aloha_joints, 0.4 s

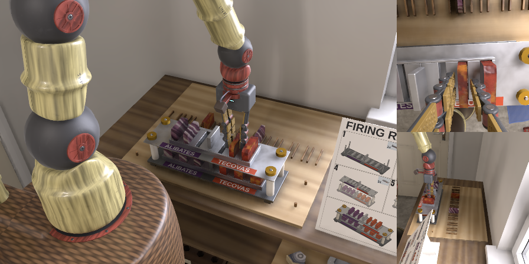R joints 19 12 42 102 1 25 -17, 470 -145 157, 0 1 -100, -4 -100 -1, 24. Torso joints 324. Base. Camera -388 -516 956, 67 38 -63, 44 -90 -8
[0.326, 0.208, 0.728, 1.774, 0.020, 0.436, -0.303, 0.18, 0.324, 0.000, 0.000, 0.000]

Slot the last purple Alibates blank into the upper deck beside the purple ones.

[0.323, 0.154, 0.690, 1.792, 0.015, 0.506, -0.295, 0.18, 0.325, 0.000, 0.000, 0.000]
